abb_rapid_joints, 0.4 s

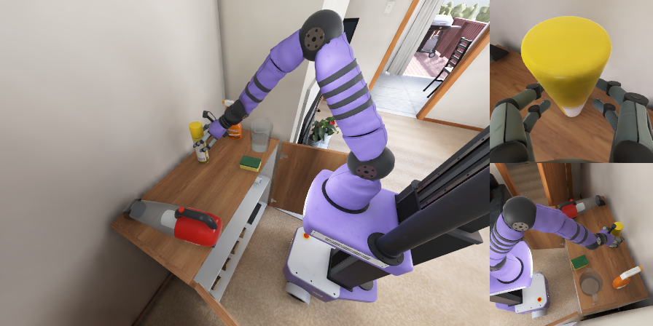R joints 8 35 3 109 107 25 -43, 694 46 923, 67 36 -64, 47 -88 0, 71, tips 18 -43 147, 18 43 146, -18 43 146, -18 -43 146. Torso joints 496. Camera 228 490 1392, 33 -63 -71, -88 -47 0
MoveAbsJ [8.1,34.8,3.3,108.9,106.9,25.1,-43.1], vmax, fine, tool0;
g_MoveTo 70.6;
Set_thumb [18.1,-43.1,146.6];
Set_index [18.4,43.5,146.2];
Set_middle [-18.4,43.1,146.1];
Set_ring [-18.4,-43.2,146.2];
Set_torso [496.1];

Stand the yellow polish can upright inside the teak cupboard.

MoveAbsJ [8.1,34.9,3.4,108.7,106.7,24.9,-42.8], vmax, fine, tool0;
g_MoveTo 55.0;
Set_thumb [18.1,-34.8,146.6];
Set_index [18.4,35.3,146.2];
Set_middle [-18.4,34.9,146.1];
Set_ring [-18.4,-35.0,146.3];
